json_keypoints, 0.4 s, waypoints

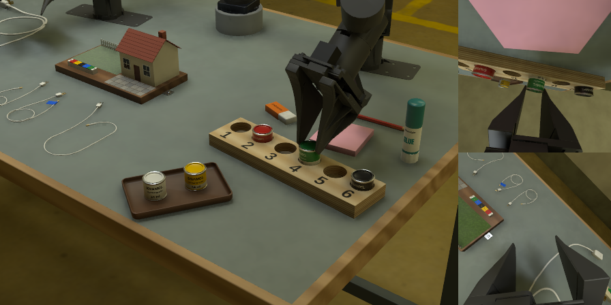R 304 -306 909, 70 13 -70, 57 -69 44, 75. L 447 353 848, 73 -22 -65, 28 96 -1, 31. Camera 1257 674 1367, -74 -42 -53, -48 88 -2
{"right": {"points": [219.6, -321.3, 993.0, 276.5, -273.4, 887.5, 330.7, -339.0, 929.7]}, "left": {"points": [359.0, 379.3, 925.6, 453.7, 377.8, 847.8, 439.7, 329.1, 848.1]}}

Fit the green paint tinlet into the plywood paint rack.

{"right": {"points": [219.6, -321.3, 993.0, 276.5, -273.5, 887.5, 330.7, -339.1, 929.7]}, "left": {"points": [359.0, 379.3, 917.1, 452.8, 373.0, 839.8, 441.5, 334.0, 840.0]}}
